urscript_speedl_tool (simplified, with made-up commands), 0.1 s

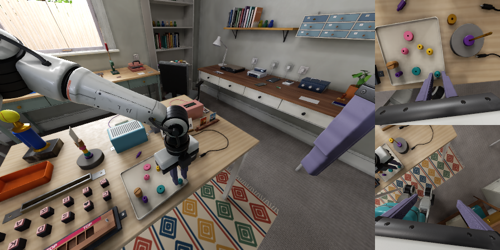R 259 164 105, 0 100 0, 99 0 -11, 128. L -29 436 242, 0 100 0, 79 0 62, 27. Base. Head 6 38. Camera 473, 0 62 79, 100 0 0

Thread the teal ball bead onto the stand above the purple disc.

right: speedl(in_tool([0.000, 0.000, 0.000, 0.00, 0.00, 0.00]), a=5)
right: rq_move(0)
left: speedl(in_tool([-0.003, 0.003, 0.036, 0.00, 0.00, 0.00]), a=5)
left: rq_move(202)
set_base([0.000, 0.000, 0.00])
set_head([0.00, 0.00])
